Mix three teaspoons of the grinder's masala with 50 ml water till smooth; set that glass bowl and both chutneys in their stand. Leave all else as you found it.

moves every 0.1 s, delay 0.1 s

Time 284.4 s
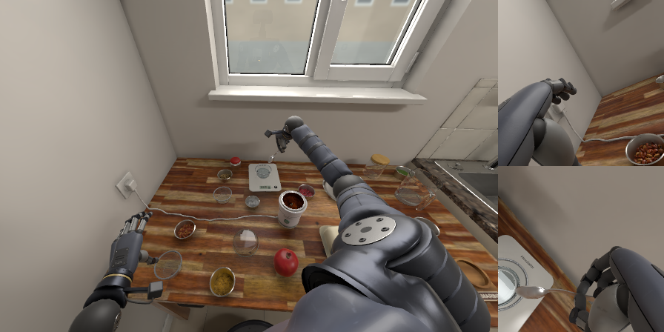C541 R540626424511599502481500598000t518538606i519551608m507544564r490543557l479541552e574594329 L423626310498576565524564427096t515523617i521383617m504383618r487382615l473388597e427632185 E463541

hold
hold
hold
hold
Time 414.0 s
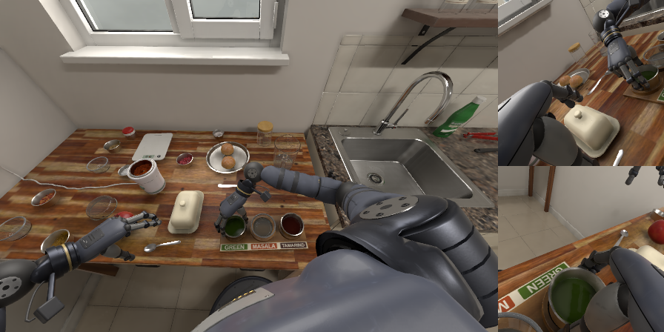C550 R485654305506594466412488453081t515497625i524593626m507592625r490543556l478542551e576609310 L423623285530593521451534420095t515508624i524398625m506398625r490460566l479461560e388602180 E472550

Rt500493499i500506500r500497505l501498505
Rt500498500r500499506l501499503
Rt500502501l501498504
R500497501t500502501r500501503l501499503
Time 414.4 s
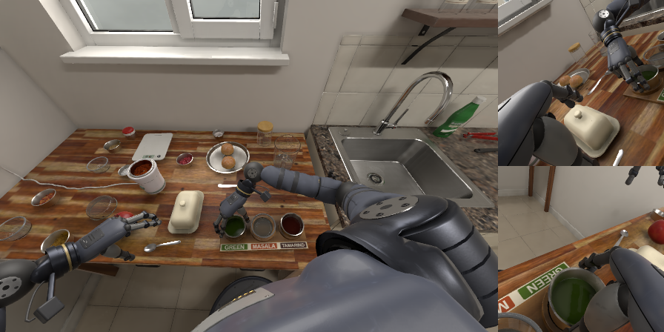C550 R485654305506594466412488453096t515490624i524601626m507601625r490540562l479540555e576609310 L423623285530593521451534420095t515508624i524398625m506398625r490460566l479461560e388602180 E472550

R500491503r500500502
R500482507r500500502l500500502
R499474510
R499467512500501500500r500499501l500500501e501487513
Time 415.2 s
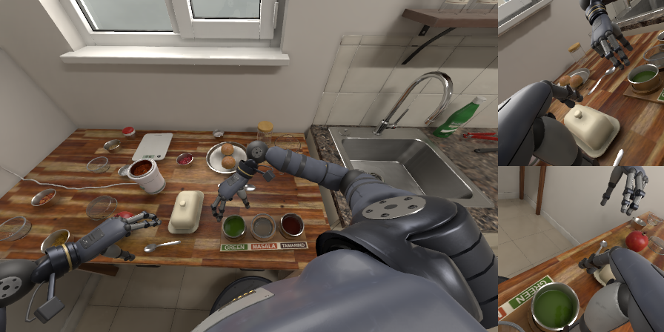C550 R485635311503594466410487457094t515492624i524601626m507601625r490540566l479539559e578602316 L423623285530593521451534420095t515508624i524398625m506398625r490460566l479461560e388602179 E472550

R508466513502516506500
R510469514502516506500
R510470514503516507500
R511470512504516508500
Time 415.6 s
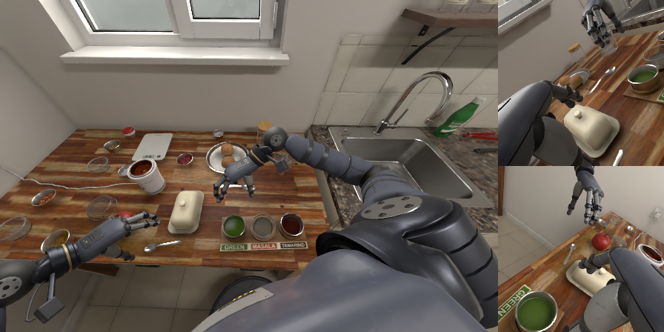C550 R488617318485595472404479480094t515492624i524601626m507601625r490540566l479539559e589595315 L423623285530593521451534420095t515508624i524398625m506398625r490460566l479461560e388602180 E472550

R512469510504515508500
R511477508504513507500
R508493505504510506500
R504504502503507504500
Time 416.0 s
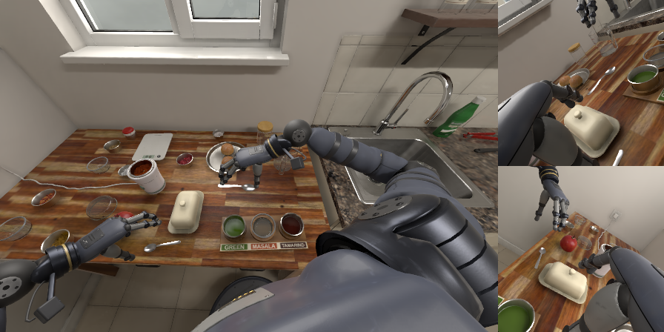C550 R492606323470594483405469499094t515492624i524601626m507601625r490540566l479539559e602585310 L423623285530593521451534420095t515508624i524398625m506398625r490460566l479461560e388602180 E472550

hold
R500502500
R500501500
hold
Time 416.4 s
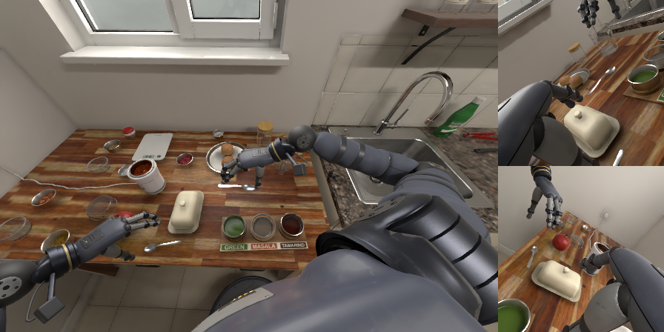C550 R492608323467593486406467503094t515492624i524601626m507601625r490540566l479539559e606583307 L423623285530593521451534420095t515508624i524398625m506398625r490460566l479461560e388602180 E472550

hold
hold
R501500499
hold
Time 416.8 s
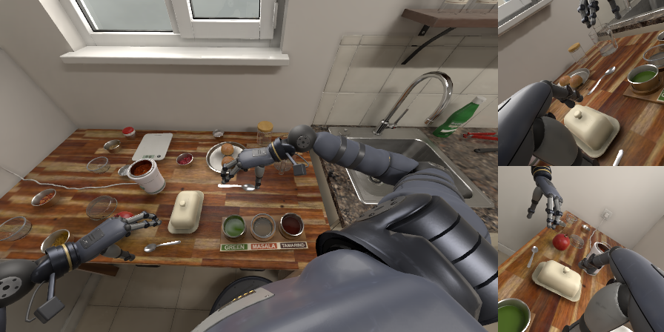C550 R493608323467593486406467503094t515492624i524601626m507601625r490540566l479539559e606583307 L423623285530593521451534420095t515508624i524398625m506398625r490460566l479461560e388602180 E472550

hold
R500500500
hold
hold
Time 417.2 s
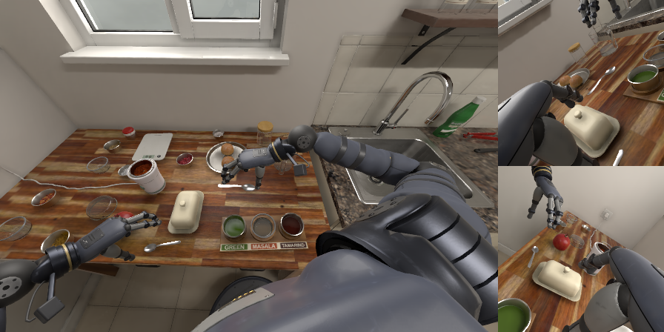C550 R493608323467593486406467502094t515492624i524601626m507601625r490540566l479539559e606583307 L423623285530593521451534420095t515508624i524398625m506398625r490460566l479461560e388602180 E472550

hold
hold
hold
hold
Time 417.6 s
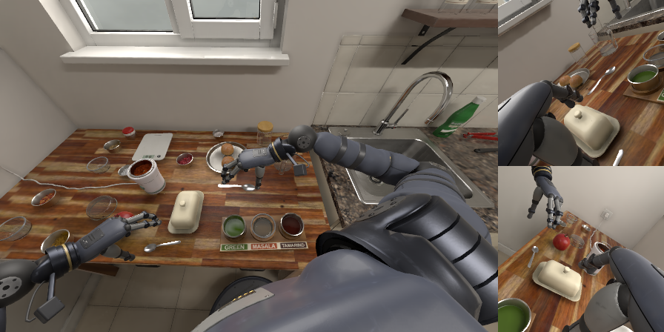C550 R493608323467593486406467503094t515492624i524601626m507601625r490540566l479539559e606583307 L423623285530593521451534420095t515508624i524398625m506398625r490460566l479461560e388602180 E472550

hold
hold
hold
hold
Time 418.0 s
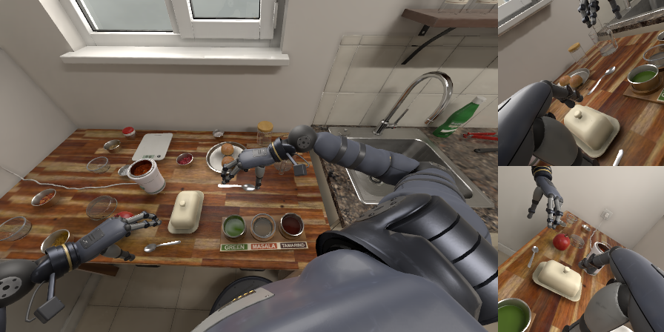C550 R493608323467593486406467502094t515492624i524601626m507601625r490540566l479539559e606583307 L423623285530593521451534420095t515508624i524398625m506398625r490460566l479461560e388602180 E472550

hold
hold
hold
hold
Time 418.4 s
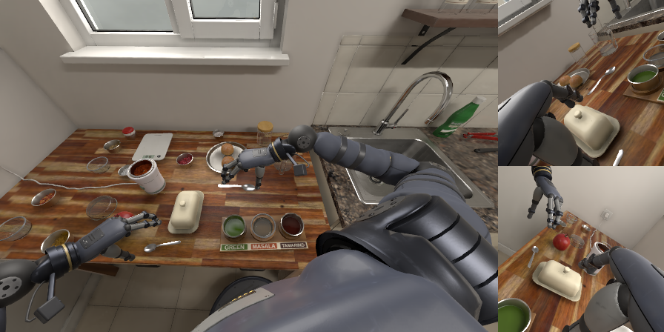C550 R493608323467593486406467502094t515492624i524601626m507601625r490540566l479539559e606583307 L423623285530593521451534420095t515508624i524398625m506398625r490460566l479461560e388602180 E472550

hold
hold
hold
hold
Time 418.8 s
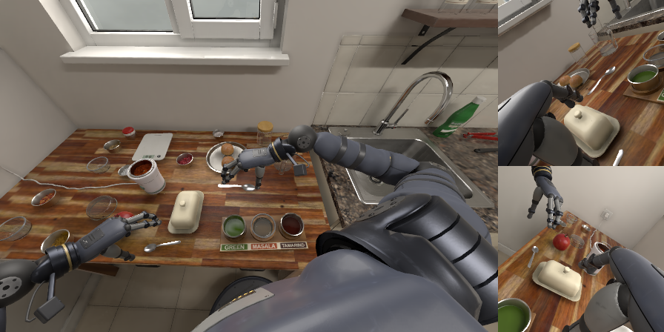C550 R493608323467593486406467502094t515492624i524601626m507601625r490540566l479539559e606583307 L423623285530593521451534420095t515508624i524398625m506398625r490460566l479461560e388602180 E472550

done
